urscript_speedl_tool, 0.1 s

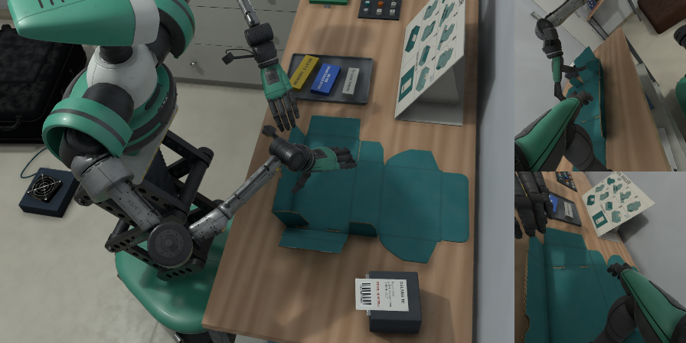R 30 1203 894, -1 100 1, 83 0 56, 96, tips 13 -36 106, 21 130 107, 4 130 108, -13 130 105, -30 123 86. L -70 1191 1128, 17 99 0, -17 3 98, 96, tips 15 36 106, 21 -129 107, 4 -130 108, -13 -131 104, -31 -125 83. Base. Camera 1290, -9 79 61, 99 11 0

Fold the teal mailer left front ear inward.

speedl(in_tool([0.000, 0.000, 0.000, 0.00, 0.00, 0.00]), a=5) # right
rq_move(0) # right
set_thumb([0.011, -0.002, 0.005]) # right
set_index([0.000, 0.000, 0.000]) # right
set_middle([0.000, 0.000, 0.000]) # right
set_ring([0.000, 0.000, 0.000]) # right
set_little([0.000, 0.000, 0.000]) # right
speedl(in_tool([0.000, 0.000, 0.000, 0.00, 0.00, 0.00]), a=5) # left
rq_move(0) # left
set_thumb([0.020, -0.060, 0.050]) # left
set_index([-0.022, 0.039, 0.042]) # left
set_middle([0.000, 0.402, -0.030]) # left
set_ring([0.000, 0.310, 0.070]) # left
set_little([0.010, 0.160, 0.140]) # left
set_base([0.000, 0.000, 0.00])
